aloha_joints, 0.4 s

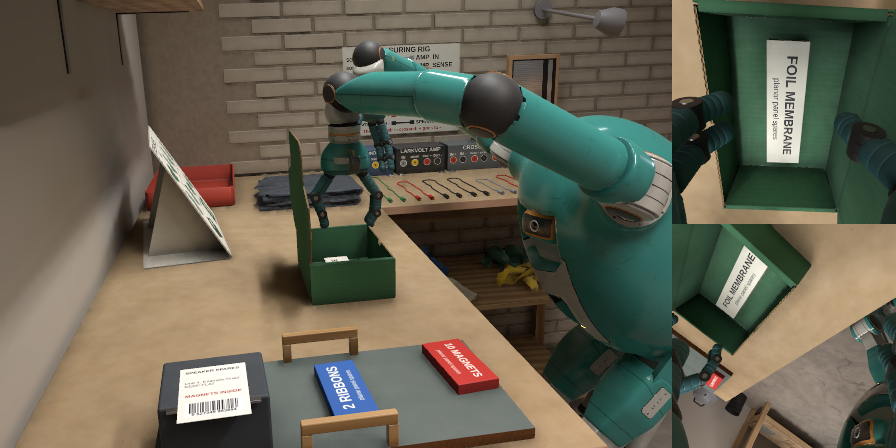R joints 149 89 -88 109 -51 79 11, 469 -170 217, 12 43 -90, -72 -59 -38, 126, tips 0 -75 145, 12 74 147, -12 74 147. L joints 146 46 -96 77 -60 89 58, 555 45 139, 0 -1 -100, 100 0 0, 68, tips 0 43 145, 12 -42 147, -12 -43 147. Torso joints 341. Base. Camera 749 1202 455, -14 -95 -27, -99 16 -3
[2.551, 0.810, -1.681, 1.340, -1.047, 1.558, 1.013, 0.54, 0.000, 0.043, 0.145, 0.012, -0.042, 0.147, -0.012, -0.043, 0.147, 2.592, 1.554, -1.538, 1.895, -0.892, 1.371, 0.193, 1.00, 0.000, -0.075, 0.145, 0.012, 0.074, 0.147, -0.012, 0.074, 0.147, 0.341, 0.000, 0.000, 0.000]

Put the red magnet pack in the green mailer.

[2.565, 1.109, -1.716, 1.538, -1.070, 1.584, 0.912, 0.55, 0.000, 0.044, 0.145, 0.012, -0.042, 0.147, -0.012, -0.043, 0.147, 2.594, 1.553, -1.537, 1.895, -0.892, 1.373, 0.194, 1.00, 0.000, -0.075, 0.145, 0.012, 0.073, 0.147, -0.012, 0.073, 0.147, 0.340, 0.000, 0.000, 0.000]
